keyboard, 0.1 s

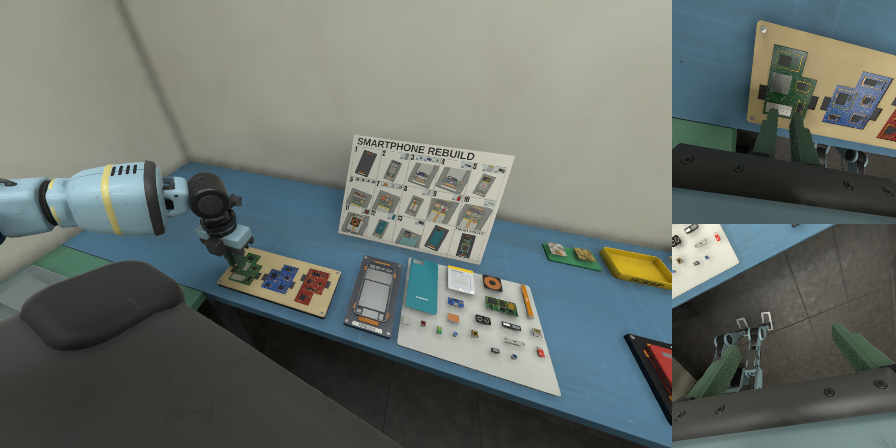R 459 238 -45, 1 100 0, 88 0 -48, 110. L -250 493 385, -1 100 0, 95 0 -32, 16. Base. Head 29 43. Camera 1380, 0 68 73, 100 0 0

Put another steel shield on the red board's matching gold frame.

B 2 -5 -0.7
